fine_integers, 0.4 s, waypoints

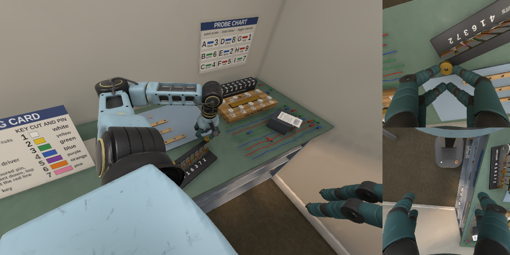R 282 -43 406, 0 0 -100, 0 100 0, 112, tips 19 -66 131, 19 66 131, -19 66 131, -19 -66 131. L 354 380 142, 3 7 -100, -95 32 -1, 19, tips 18 18 131, 19 -18 131, -19 -6 128, -19 8 128. Base. Head 59 47. Camera 94 70 618, 35 58 -73, 86 -51 0
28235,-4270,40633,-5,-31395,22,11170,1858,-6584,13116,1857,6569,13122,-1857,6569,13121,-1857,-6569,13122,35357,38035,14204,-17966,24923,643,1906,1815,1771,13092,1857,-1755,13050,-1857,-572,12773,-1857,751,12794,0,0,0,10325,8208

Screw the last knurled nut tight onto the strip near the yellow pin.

28204,-4285,40632,-2,-31390,23,11170,1858,-6583,13117,1857,6567,13123,-1857,6567,13123,-1857,-6567,13123,35332,37998,14219,-17961,24931,651,3226,1815,2500,13088,1857,-2527,13097,-1857,-1746,12918,-1857,1860,12902,-1,-2,1,10321,8208
